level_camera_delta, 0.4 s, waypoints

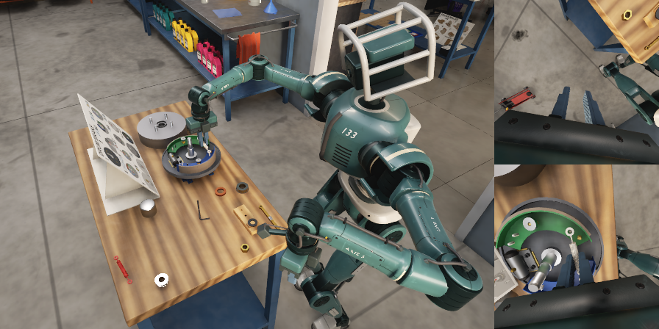R -168 845 1080, 0 100 0, 87 0 50, 10. L 121 740 441, 0 100 1, 50 -1 87, 26. Base. Camera 947, 0 67 75, 100 -1 0

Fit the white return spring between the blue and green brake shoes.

R500514500500500501491 L500500500
